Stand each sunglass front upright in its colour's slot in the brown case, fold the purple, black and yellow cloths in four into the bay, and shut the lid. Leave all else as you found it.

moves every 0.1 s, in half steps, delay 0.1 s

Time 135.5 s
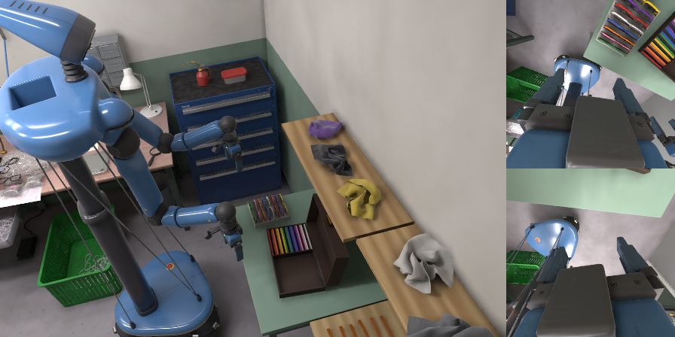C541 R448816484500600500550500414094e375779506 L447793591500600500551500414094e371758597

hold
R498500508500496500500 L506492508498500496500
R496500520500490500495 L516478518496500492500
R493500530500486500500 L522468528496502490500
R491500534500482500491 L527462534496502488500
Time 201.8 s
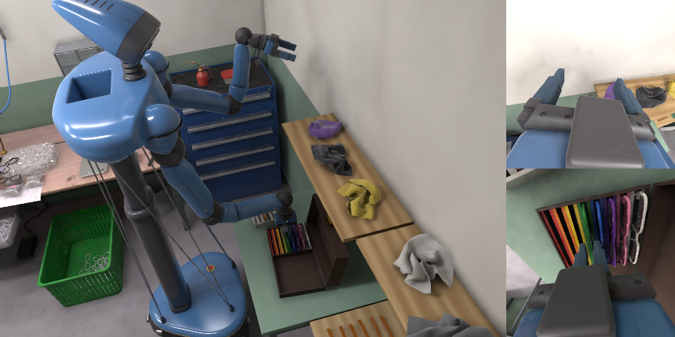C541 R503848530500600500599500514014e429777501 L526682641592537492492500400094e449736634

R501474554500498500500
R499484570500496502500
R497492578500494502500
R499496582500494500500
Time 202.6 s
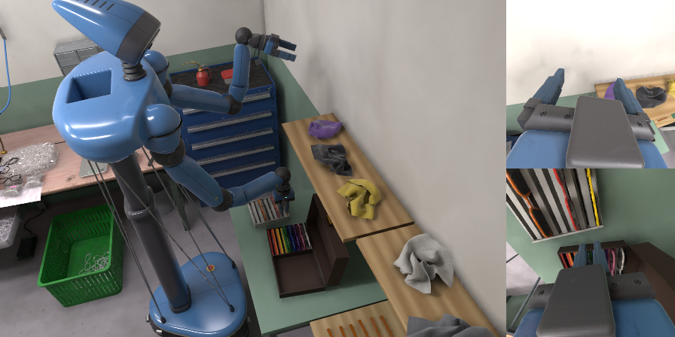C541 R502844561500600499598500521014e438772514 L526682641592537492492500400094e449736634

R499500578500494500500
R499506572
R499514562502498500500
R499524544
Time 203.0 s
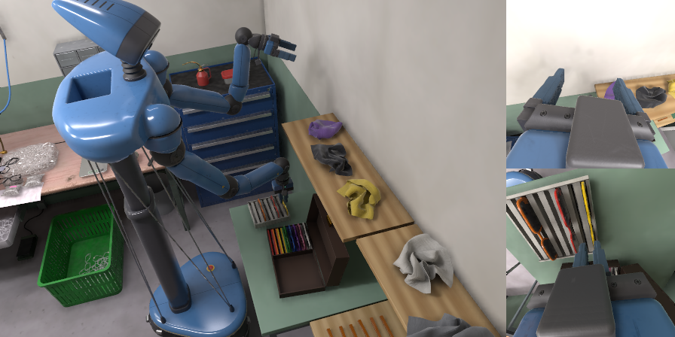C541 R502845578500600499597500524014e445765526 L526682641592537492492500400094e449736634

R498530528
R498520512
hold
hold
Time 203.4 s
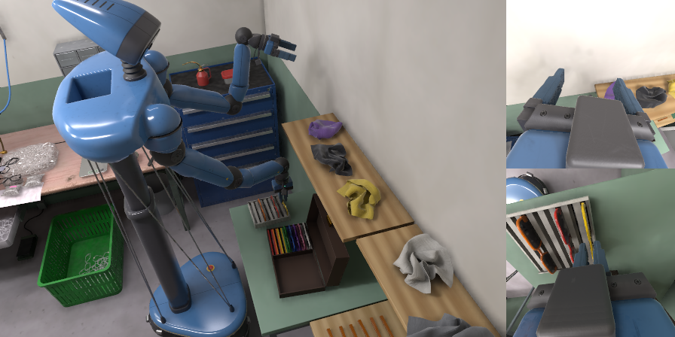C541 R502850584500600500597500524014e449760532 L526682641592537492492500400094e449736634

R500498500
hold
R500504500
R500514500
R500522500
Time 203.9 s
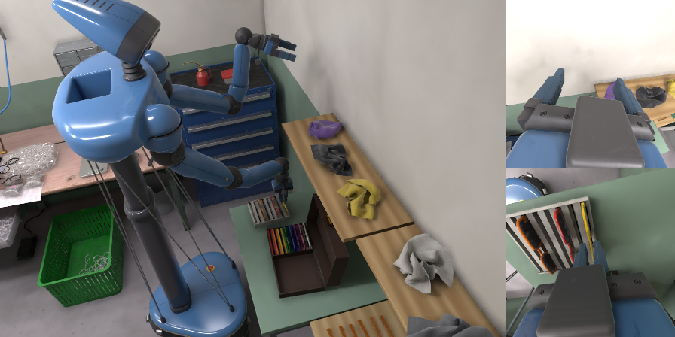C541 R502851584500600500597500524014e450759533 L526682641592537492492500400094e449736634

R500528500
R500528500
R500522500
R500512500
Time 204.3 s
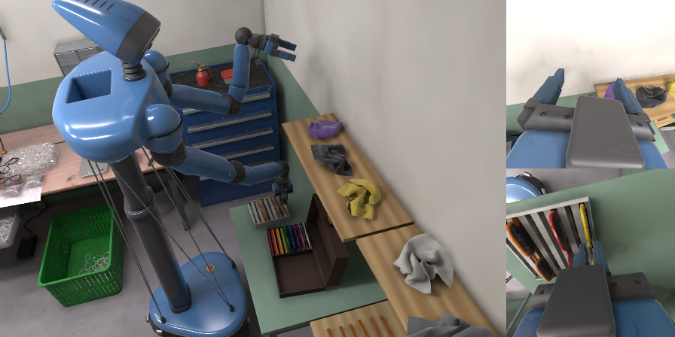C541 R502857584500600500597500524014e455753538 L526682641592537492492500400094e449736634

hold
hold
hold
R500500500500500500496
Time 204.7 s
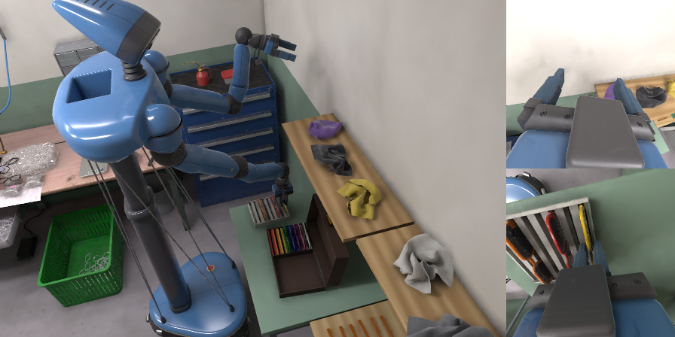C541 R502858584500600500597500524014e456751539 L526682641592537492492500400094e449736634

R500500500
hold
R498500498500500500497
hold
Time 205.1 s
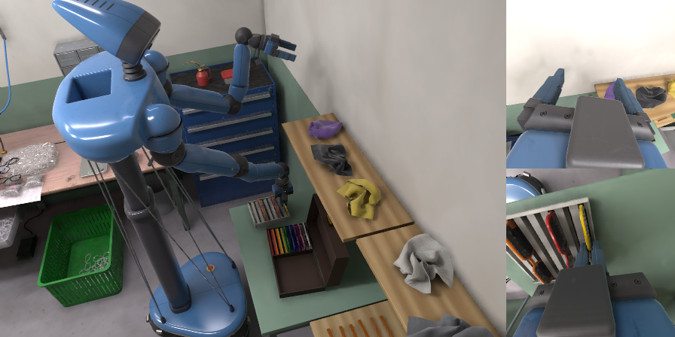C541 R502858584500600500597500524005e457751540 L526682641592537492492500400094e449736634

R500498500500500500497
R500498500
hold
R500500500500500500506
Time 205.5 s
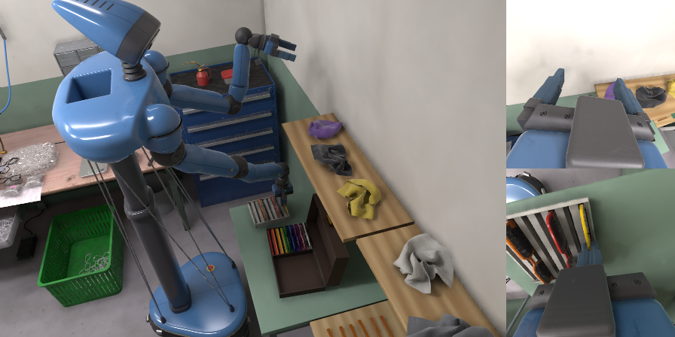C541 R502858583500600500597500524004e456752539 L526682641592537492492500400094e449736634

R500500500
hold
hold
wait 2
R500492500
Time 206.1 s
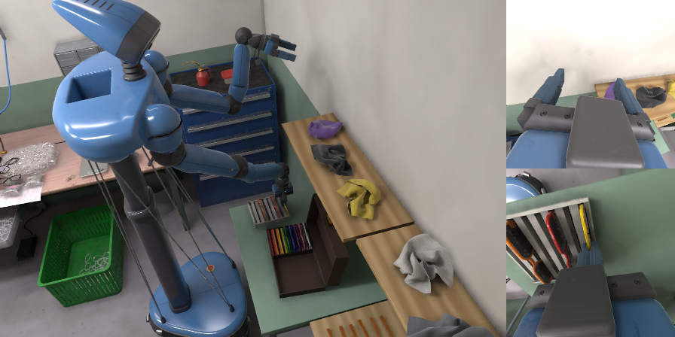C541 R502858584500600500597500524004e456751539 L526682641592537492492500400094e449736634

R500482500
R500472500
R498462500
R498454500
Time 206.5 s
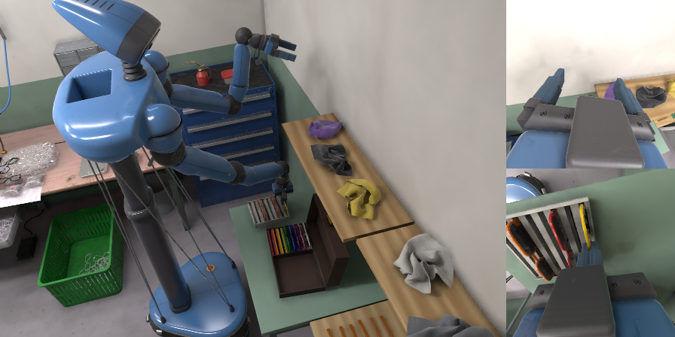C541 R502853584500600500597500524004e450759533 L526682641592537492492500400094e449736634

R498450498
R498454488
R498462476
R497472460500502500500
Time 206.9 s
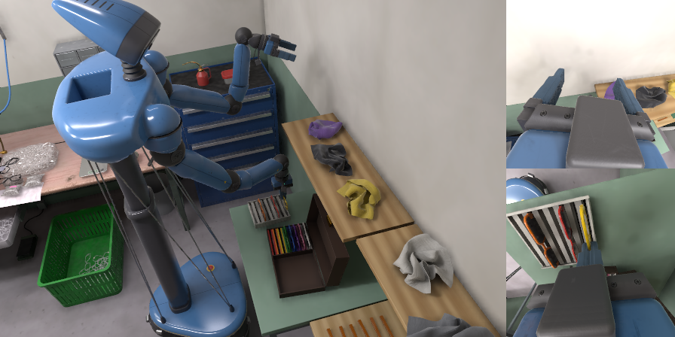C541 R502843582500600501597500524004e445764527 L526682641592537492492500400094e449736634

R495482444498504500500
R493490430498504500500
R493496422500504500500
R493500418500506500500
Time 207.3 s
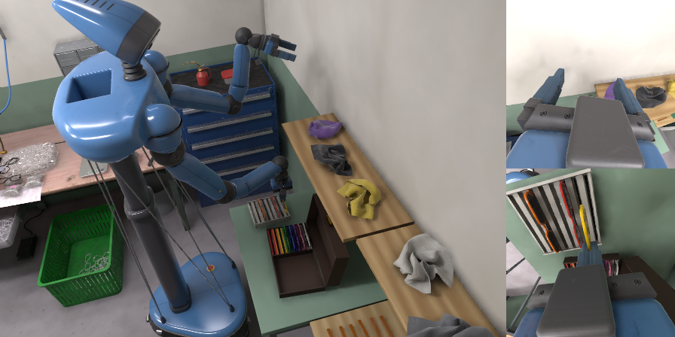C541 R501839571500600500598500522004e440769520 L526682641592537492492500400094e449736634

R493500416500506500500
R493500416498506500500
R493500416498506500500
R493502420500506500500
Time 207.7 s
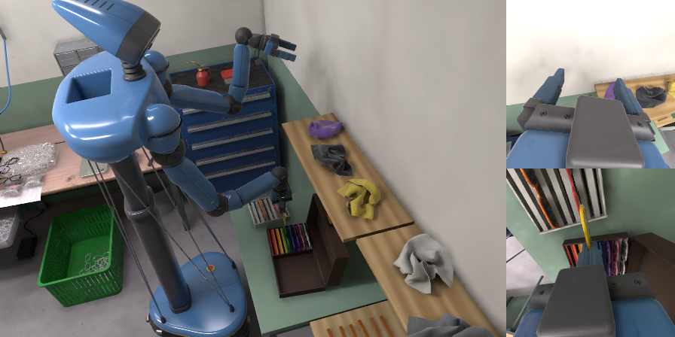C541 R499839553500600500598500518004e432775509 L526682641592537492492500400094e449736634

R493504424500506502500
R493508428
R495512436498502500500
R497520452
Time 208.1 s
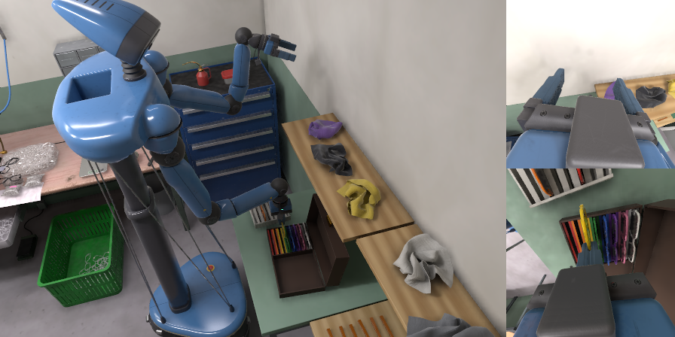C541 R498840535499600501599500514004e426777501 L526682641592537492492500400094e449736634

R497528468
R498528484
R498526496
R500524500
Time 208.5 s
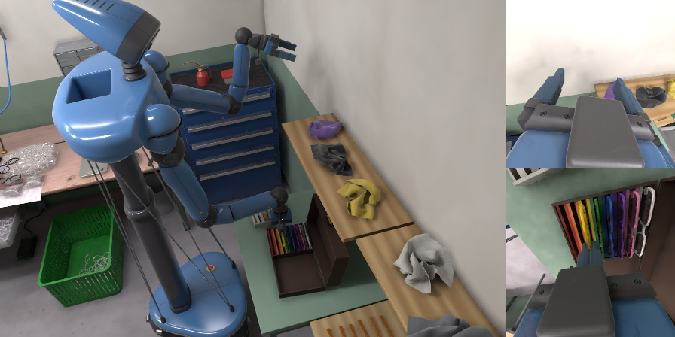C541 R497846528500600500599500513004e424778499 L526682641592537492492500400094e449736634

R500522500
R500512500
hold
hold
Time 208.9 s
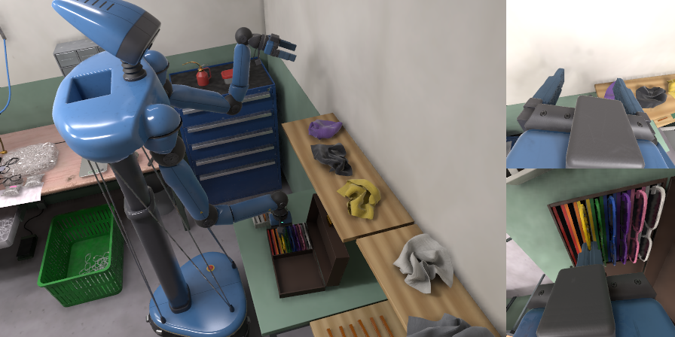C541 R497850528500600500599500514004e424778499 L526682641592537492492500400094e449736634

hold
R500504500
R500510500
R500510500
R500510500
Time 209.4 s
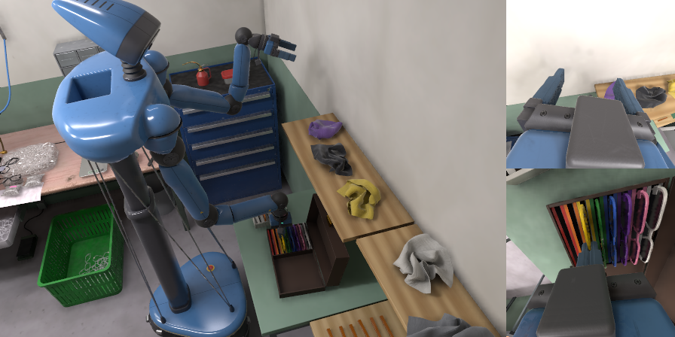C541 R497852528500600500599500513004e424778499 L526682641592537492492500400094e449736634

R500510500
R500510500
R500510500
R498510500
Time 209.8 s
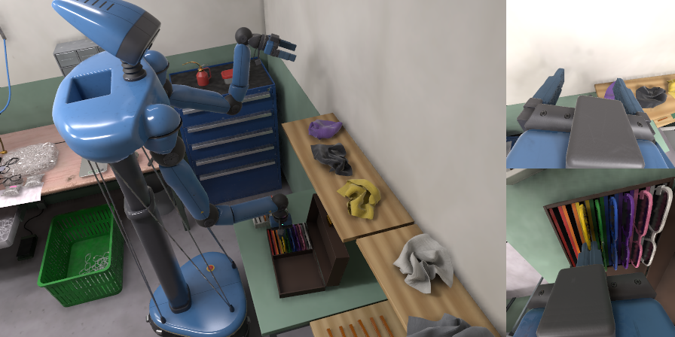C541 R498854528500600500599500513004e425778500 L526682641592537492492500400094e449736634

R498510500
R500510500
R500510500
R498510500
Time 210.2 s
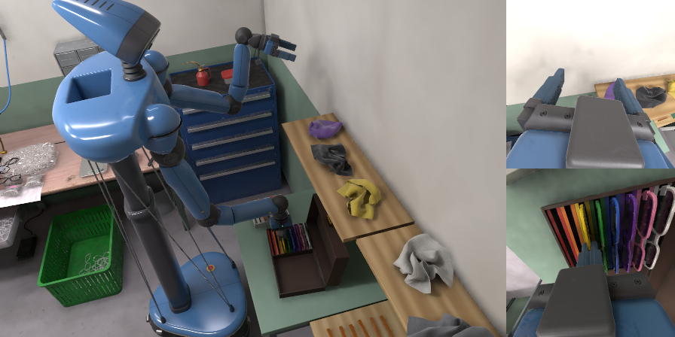C541 R498856528500600500599500514004e425777500 L526682641592537492492500400094e449736634

R500510500
hold
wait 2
R498500500500500500514
R498500500500500500510
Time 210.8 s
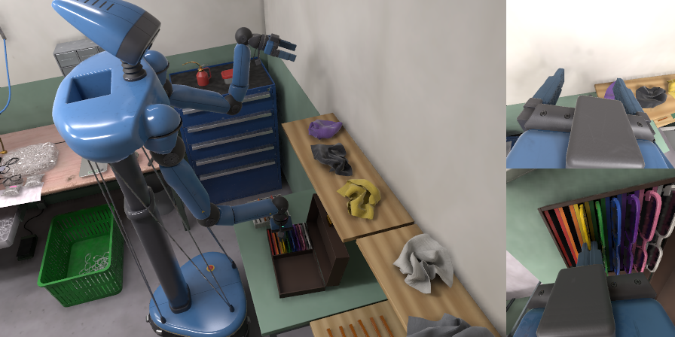C541 R497858528500600500599500513004e426777500 L526682641592537492492500400094e449736634

hold
hold
hold
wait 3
R500492500
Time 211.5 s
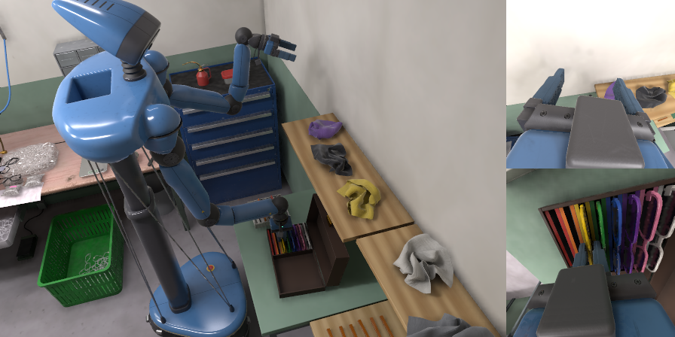C541 R497858528500600500599500513014e426777500 L526682641592537492492500400094e449736634

R500482500
R500474500
R500466500
R496462506
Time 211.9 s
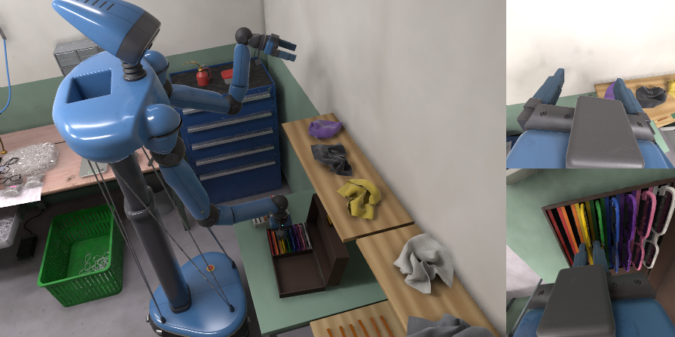C541 R497854528500600500599500513014e424778500 L526682641592537492492500400094e449736634

R492460514
R487466532500498500500
R477474548500496500500
R471484560500496500500
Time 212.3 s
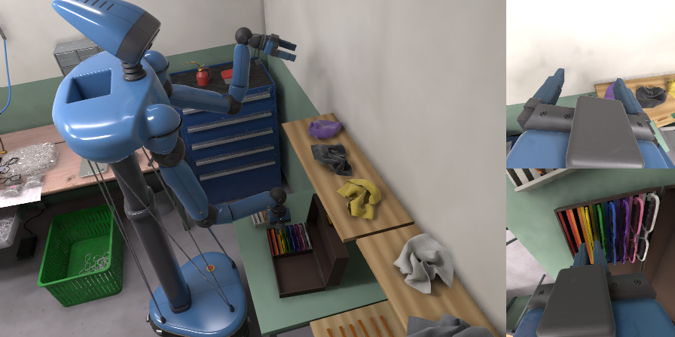C541 R495846533500600500599500514014e422778500 L526682641592537492492500400094e449736634

R467492569500496500500
R465496573500494500500
R465498575500494500500
R465498575502494502500
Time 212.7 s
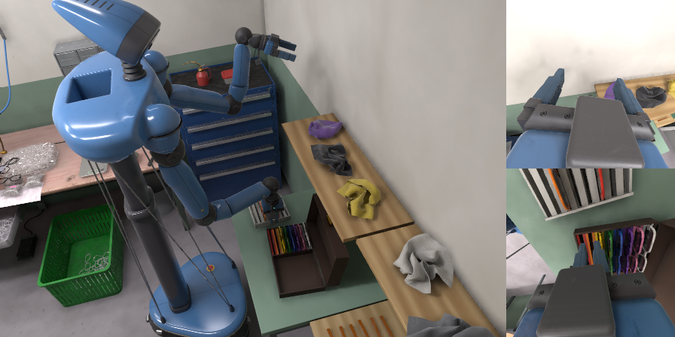C541 R489844546500600499598500518014e422778502 L526682641592537492492500400094e449736634

R465498575502494502500
R465500573500494500500
R467500571502494500500
R469506565
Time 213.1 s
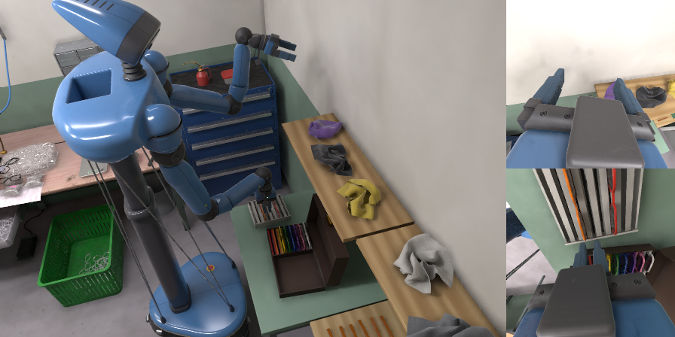C541 R481844563500600499598500522014e424777508 L526682641592537492492500400094e449736634

R473514556500498500500
R481524540
R488530524
R494520510
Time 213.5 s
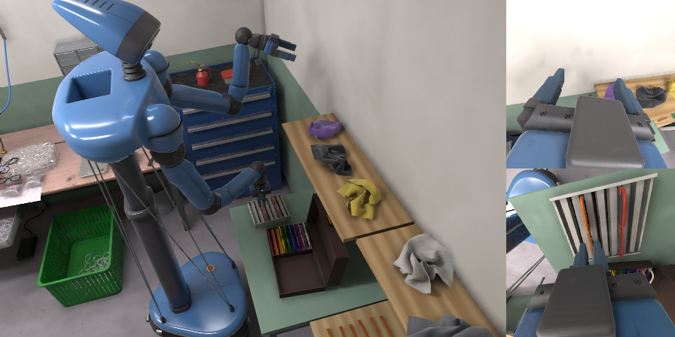C541 R475847575500600499597500524014e426775514 L526682641592537492492500400094e449736634

R498506502
hold
hold
R500508500
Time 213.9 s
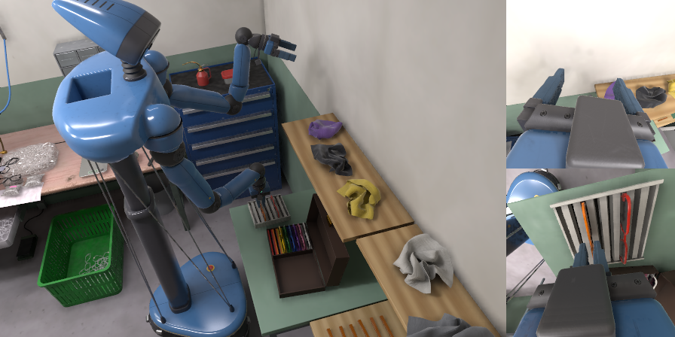C541 R474850577500600500597500524014e426775515 L526682641592537492492500400094e449736634

R500520500
R502526500
R502528500
R500524500
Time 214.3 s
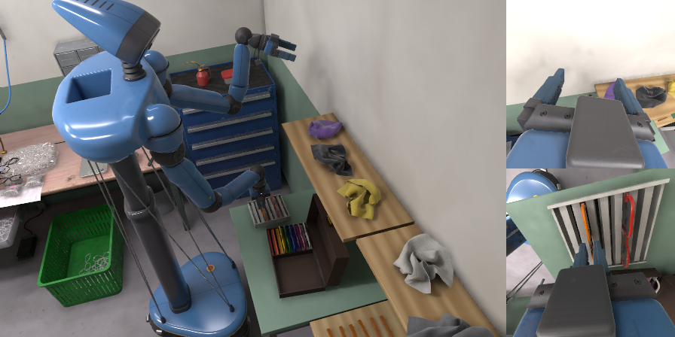C541 R474854577500600500597500524014e427775516 L526682641592537492492500400094e449736634

R498518498
hold
R500502500
hold
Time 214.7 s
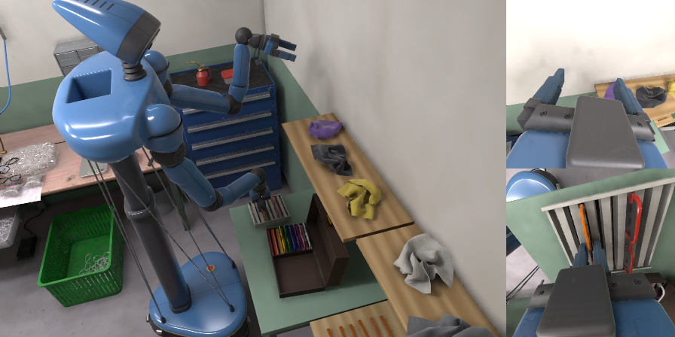C541 R474858577500600500597500524014e427774517 L526682641592537492492500400094e449736634

hold
R500498500500500500496
hold
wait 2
R498500500500500500497
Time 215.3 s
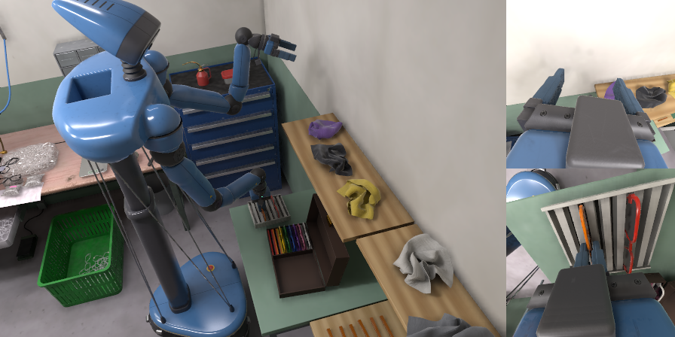C541 R474858577500600500597500524010e427774517 L526682641592537492492500400094e449736634

hold
R500500500500500500497
hold
hold
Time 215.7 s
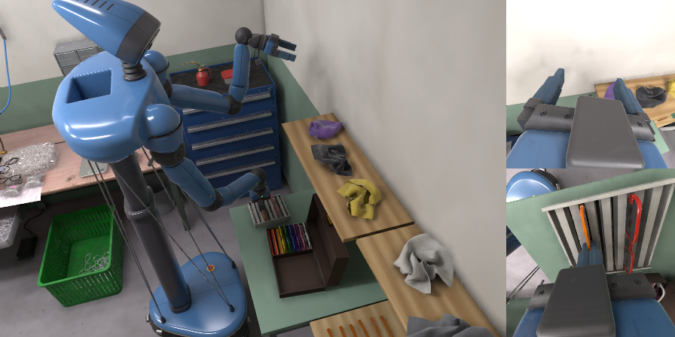C541 R474858577500600499597500524004e427774517 L526682641592537492492500400094e449736634

R500500500502500500506
hold
hold
R500500500
hold
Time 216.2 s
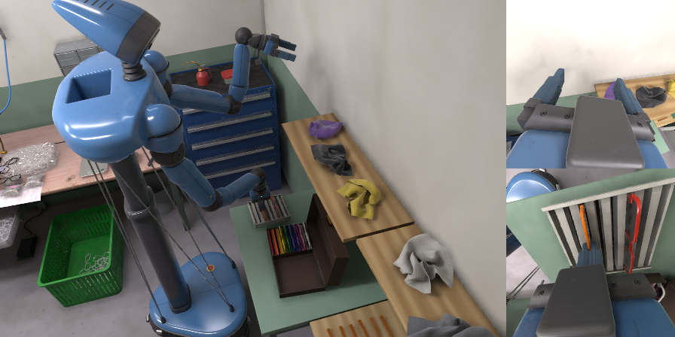C541 R474858577500600500597500524004e427774517 L526682641592537492492500400094e449736634

hold
hold
R500492500
R500482500
R500472498
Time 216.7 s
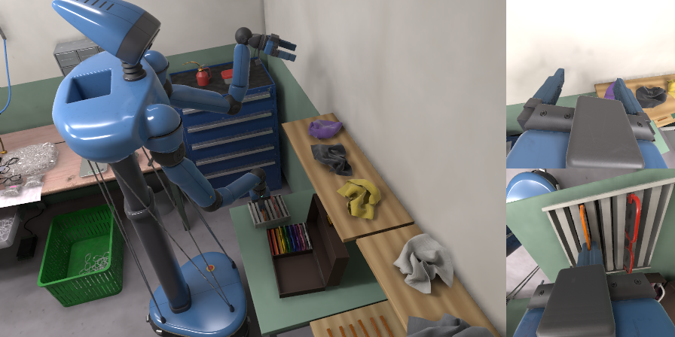C541 R474857577500600500597500524004e427774516 L526682641592537492492500400094e449736634

R500464500
R498454500
R500450498
R504454492
